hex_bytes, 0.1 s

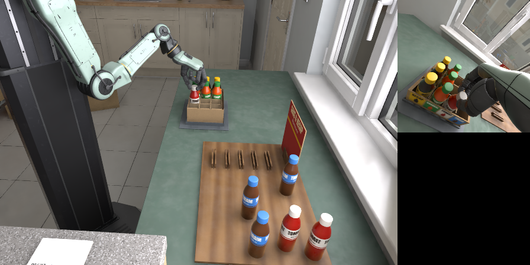R -15 530 1170, 6 100 -2, 99 -7 -12, 16, tips 19 37 148, 31 72 150, 8 73 150, -13 52 68. Base. Camera 1467, 1 55 83, 100 -1 0

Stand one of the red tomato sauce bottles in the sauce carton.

800800800800800800FCA7F275E84780E86682680984E822800800800800800800
